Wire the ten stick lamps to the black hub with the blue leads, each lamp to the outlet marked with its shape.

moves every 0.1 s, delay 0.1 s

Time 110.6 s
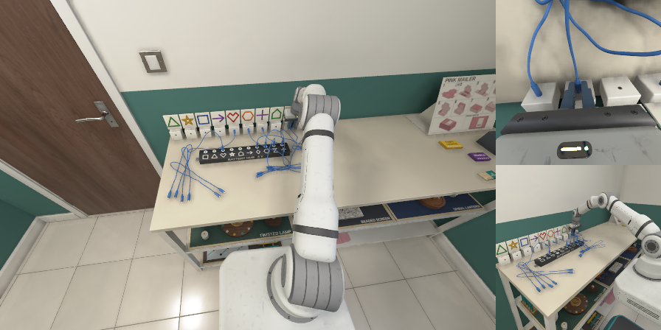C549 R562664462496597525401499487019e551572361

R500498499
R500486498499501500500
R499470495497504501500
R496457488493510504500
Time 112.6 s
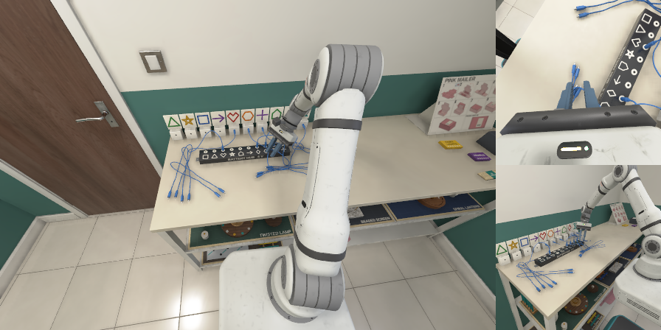C549 R523649387452583472442494582019e544538336

R493539490491511505500
R497525496496506503500
R499510499
hold
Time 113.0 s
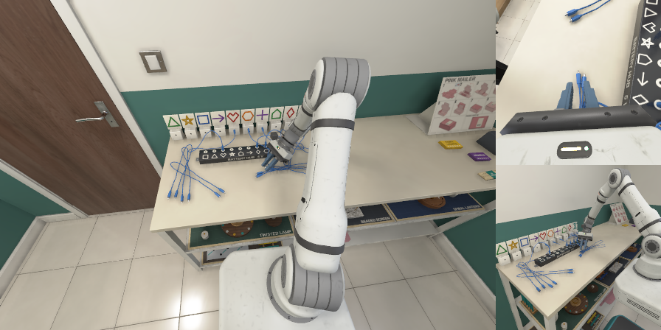C549 R521662383443576470454500589019e546544342

hold
hold
R487504492504499490493
R474509484509499481500
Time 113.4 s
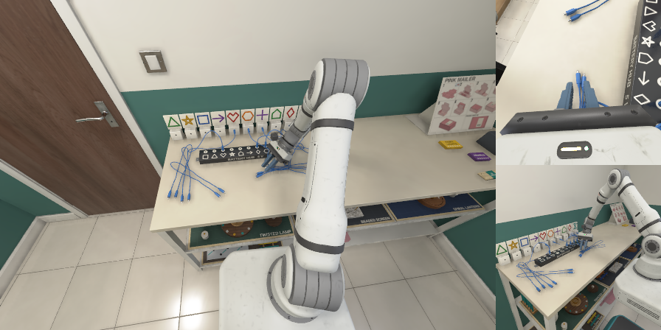C549 R521662383443577471455500589019e544543341

R468512481512498478500
R475514485511498480500
R484516491509498483500
R488516494507499487500
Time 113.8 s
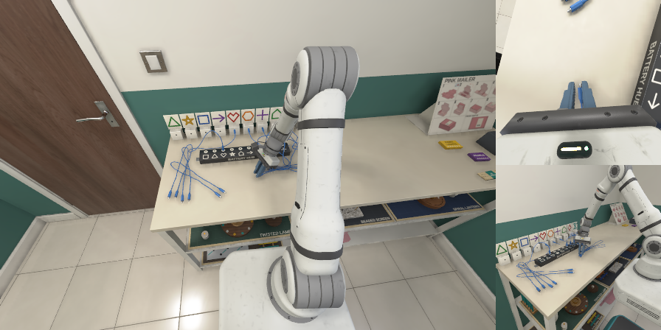C549 R510667377468593482452501588012e531536333

R495512496504500492500
R502507500502500497500
R508502504
R510501505500500500488
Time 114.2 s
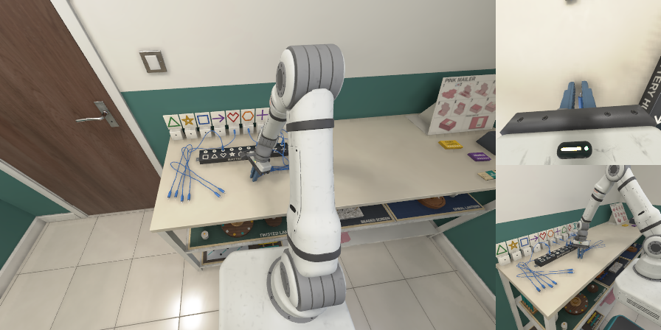C549 R508671376478597487452500588012e528536333

R508500504
hold
hold
hold
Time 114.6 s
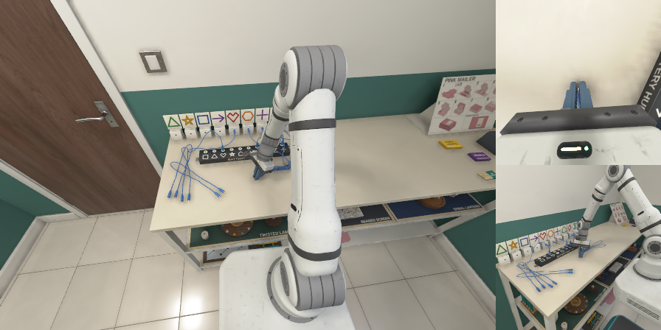C549 R511671377478597487452501588004e530536334

hold
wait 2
R499497497
R498495492
R496496486
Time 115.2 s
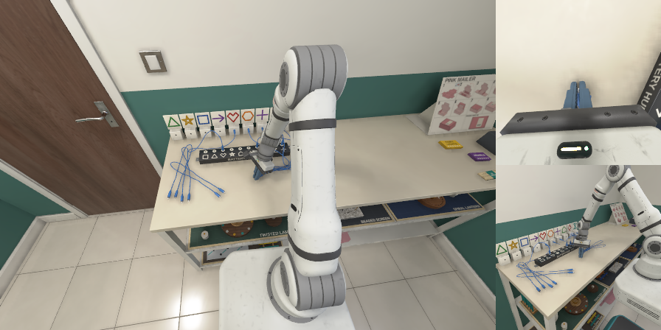C549 R511671376478597487452501588004e529535333

R495499483
R496502485
R497504490
R498503494
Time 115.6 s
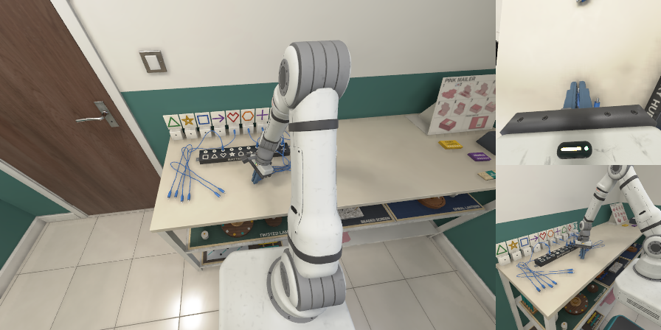C549 R509671370478597487452501588004e528534331

hold
hold
hold
R501500501500500500515
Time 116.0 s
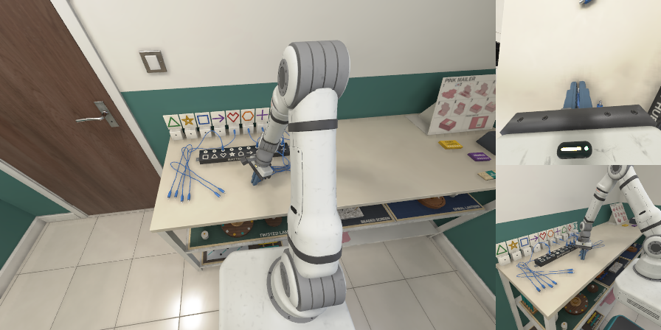C549 R509671369478597487452501588004e528534331

hold
R500500500
hold
hold
